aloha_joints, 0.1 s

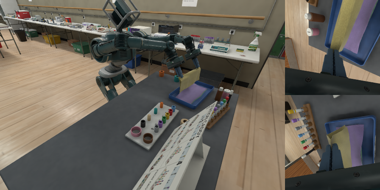R joints 112 6 -109 76 -98 67 -16, 606 17 925, 57 1 -82, -82 0 -57, 2. L joints 95 50 -85 94 68 -74 -44, 610 265 927, 58 1 -81, -81 0 -58, 2. Torso joints 255. Base. Camera 995 -794 1333, -56 62 -55, 74 67 1
[1.653, 0.880, -1.479, 1.641, 1.193, -1.283, -0.768, 0.02, 1.950, 0.109, -1.906, 1.328, -1.718, 1.164, -0.286, 0.02, 0.255, 0.000, 0.000, 0.000]

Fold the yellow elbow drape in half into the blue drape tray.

[1.654, 0.849, -1.505, 1.555, 1.187, -1.229, -0.810, 0.04, 1.915, 0.064, -1.913, 1.224, -1.733, 1.133, -0.329, 0.02, 0.256, 0.000, 0.000, 0.000]
